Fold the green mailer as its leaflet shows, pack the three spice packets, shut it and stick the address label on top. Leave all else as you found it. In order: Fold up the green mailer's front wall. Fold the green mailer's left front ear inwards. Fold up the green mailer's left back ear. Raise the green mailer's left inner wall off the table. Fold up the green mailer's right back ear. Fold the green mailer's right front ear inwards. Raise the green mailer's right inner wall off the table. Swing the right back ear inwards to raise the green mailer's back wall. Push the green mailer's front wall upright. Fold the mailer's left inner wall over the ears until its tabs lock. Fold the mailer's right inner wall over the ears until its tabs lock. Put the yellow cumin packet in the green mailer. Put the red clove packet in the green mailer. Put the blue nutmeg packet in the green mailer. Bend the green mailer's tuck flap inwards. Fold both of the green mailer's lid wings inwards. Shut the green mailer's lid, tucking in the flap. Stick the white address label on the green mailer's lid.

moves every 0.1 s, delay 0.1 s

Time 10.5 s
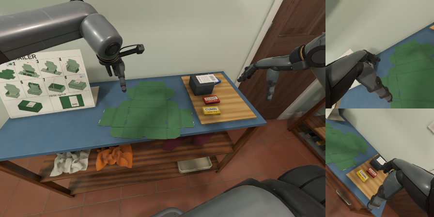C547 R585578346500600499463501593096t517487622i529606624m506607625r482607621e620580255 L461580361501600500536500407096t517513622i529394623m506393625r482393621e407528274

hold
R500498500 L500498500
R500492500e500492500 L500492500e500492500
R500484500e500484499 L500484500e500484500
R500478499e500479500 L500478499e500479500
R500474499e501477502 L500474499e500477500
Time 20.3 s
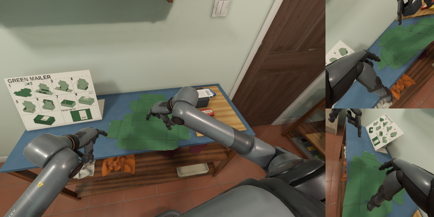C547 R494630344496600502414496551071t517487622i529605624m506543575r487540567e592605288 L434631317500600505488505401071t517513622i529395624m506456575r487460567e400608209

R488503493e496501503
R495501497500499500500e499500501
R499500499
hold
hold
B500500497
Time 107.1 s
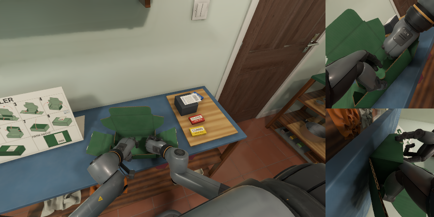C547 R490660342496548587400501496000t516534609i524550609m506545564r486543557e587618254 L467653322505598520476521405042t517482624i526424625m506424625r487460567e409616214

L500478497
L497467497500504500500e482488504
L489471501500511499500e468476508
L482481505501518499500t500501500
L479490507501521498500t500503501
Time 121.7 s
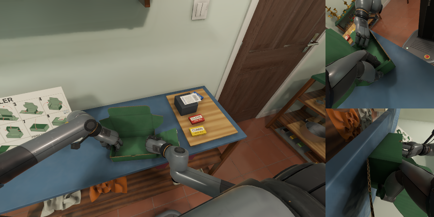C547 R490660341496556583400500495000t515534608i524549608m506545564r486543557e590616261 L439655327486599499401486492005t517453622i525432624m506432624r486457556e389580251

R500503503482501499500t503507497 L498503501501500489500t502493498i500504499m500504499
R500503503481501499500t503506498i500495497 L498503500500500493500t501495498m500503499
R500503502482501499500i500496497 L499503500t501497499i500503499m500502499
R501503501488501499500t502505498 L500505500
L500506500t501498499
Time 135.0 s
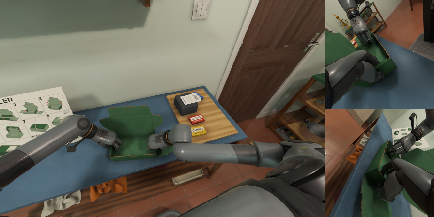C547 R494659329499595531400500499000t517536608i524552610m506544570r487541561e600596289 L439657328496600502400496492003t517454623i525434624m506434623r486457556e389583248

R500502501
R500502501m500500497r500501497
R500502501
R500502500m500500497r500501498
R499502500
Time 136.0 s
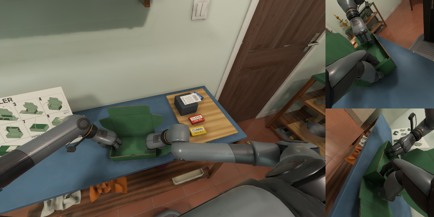C547 R492659329499595530400499499000t516537608i524551609m506544564r487542557e599597290 L439657328496600502400496492003t517454623i525434624m506434623r486457556e389583248

R501505502i499480484m500501499r500501499
R502506502500500499500
R502507502
R502508503
R502509503
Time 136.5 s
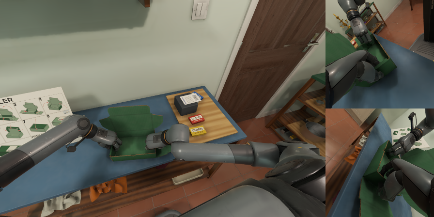C547 R491660330498595531400498499000t516537608i524550609m506545564r486543556e599597290 L439657328496600502400496492003t517454623i525434624m506434623r486457556e389583248

R502509502
R502509502
hold
hold
R503507501
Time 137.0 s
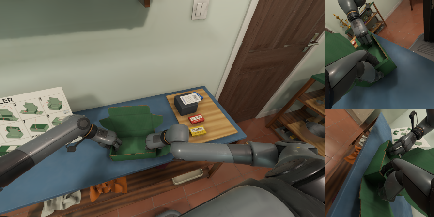C547 R491661330498595531400498499000t516537608i524550609m506545563r486543556e598598290 L439657328496600502400496492003t517454623i525434624m506434623r486457556e389583249

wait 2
L498510497
L498512497e502500503
Rt507520487i499481486 L498514497
L498515497t506468481m500512495r500500501
L498517497
L498518497
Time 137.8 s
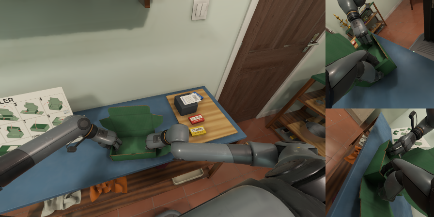C547 R491661331498595531400498499000t516537608i524550609m506545563r486543556e598598291 L439657329496600503400497492003t517454623i525435624m506435623r486457556e389583249

L497519497
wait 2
Lt504473486i499510497m500509497r500500501
Lt503480491i500506498m500505498
Lt502484493i500504499m500503499
Lt502487495i500503500m500502500
Lt502489496i500502500m500501500
Lt501491497i500501500
Lt501492497m500500499
Lt501492497m500499500
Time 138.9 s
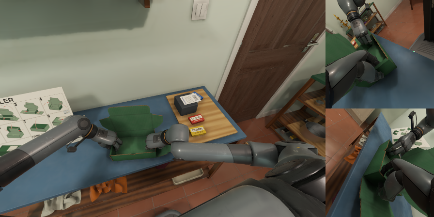C547 R491661331498595531400498499000t516537608i524550609m506545563r486543556e598598291 L439657329496600504400497492006t517456623i525433624m506434623r486457555e389583250

Lt501493498i500501500
L497518497
L497519497t501494498i500500499
L497520497
L497521497
Li500500501r500501502
Rt507520486 Li500500501
hold
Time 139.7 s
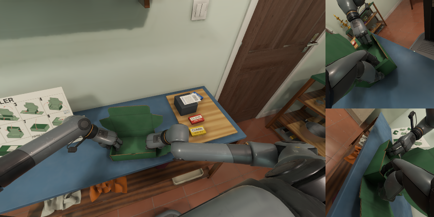C547 R491661331498595531400498499000t516537607i524550609m506545563r486543556e598598291 L439658329496600504400497492008t517457624i525433624m506433623r486457555e389583250

Lr500500503
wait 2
L496516497t501490497i500502500m500501500r500501504
L496512497t502479491i499507498m500506498
L497508497t505468483i499514495m500512495
L498505497t505466481i499515495m500514495r500500502
L498504497t506466481i499516495r500500501
Lm500514495
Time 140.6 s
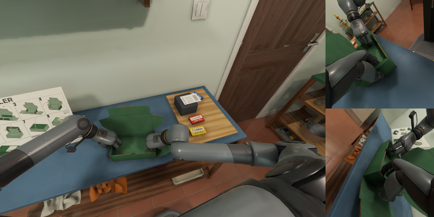C547 R491661330498595530400498499000t516537607i524550609m506545563r486543556e598597290 L439657328496600503400496492004t516454623i525434624m506434623r486458556e389582248

Lm500514494
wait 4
Rt508521486i499482487
hold
hold
Lt506473486i499512496m500511495r500499500
Lt504479490i499509497m500508497
L498507499t504483493i499507498m500506498
L498509499t503486494i500505498m500504498
L498511499t503488495i500504499m500503499r500501500
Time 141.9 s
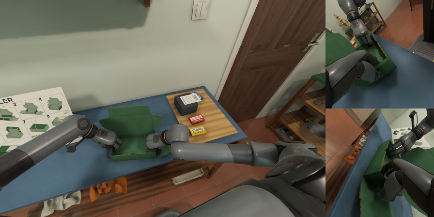C547 R491661330498595531400498499000t516537607i524550609m506545563r486543556e598598290 L439657328496600502400496492004t516455623i525434624m506434624r486456556e389582249

L498514500t502489496
L498516500t502490496i500503499m500502499
L497518500i500502500m500501500
L497520500t501490497
L497521500t501490497
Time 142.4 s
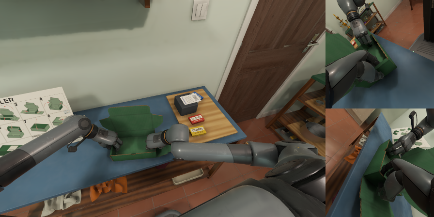C547 R491661331498595531400498499000t516537607i524550609m506545563r486543556e598598291 L439658329496600503400496493006t517456624i525434624m506434623r486457555e389583250

L497521500t501490497i500501500
Lr500500502
hold
L496521499t501490497
hold
Lm500499500
L495521498t501486495i500502499m500501499r500500503
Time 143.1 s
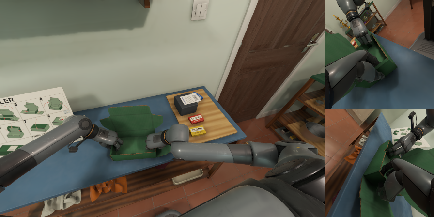C547 R491661331498595531400498499000t516537607i524550609m506545563r486543556e598598291 L440658329496600505400496493007t517458624i525434624m506434623r486457554e389583250

Lt503475489i499508497m500507497r500501504
Lt505464480i499514495m500513495
Lt506463479i499514495r500500503
Lm500512495r500500502
Lr500500501
hold
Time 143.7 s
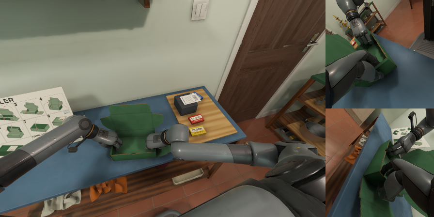C547 R491661331498595531400498499000t516537607i524550609m506545563r486543556e598598291 L439658329496600505400496493003t516455623i525436624m506436623r486457555e389583250

Rt508521485
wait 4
R500505501500500499500t504511493i499490494 L498514500496499500500
R500503501500500500500t500499500i500499500 L499508501498499500500
Ri500501500 L499507501498499500500
Rt500498500i500502500 L500507501498499500500
R500502501t500498500i500503500
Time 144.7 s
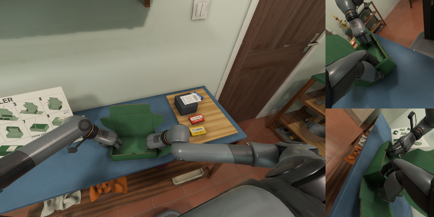C547 R492661330498595531400498499000t516535607i524552609m506545563r486543556e599598290 L440658329495600506400495493003t516455623i525435624m506435623r486457556e389583248

R499498501t500497500i500503500
R500480501t501492500i501511500m500498504r500499504
R503462503498501501500t501489501i501515500m500500506r500499505
R515461505492502506500t501485500i501518500m500500506r500499505
R528470507487503509500t501489500i501514500m500500506r500499506
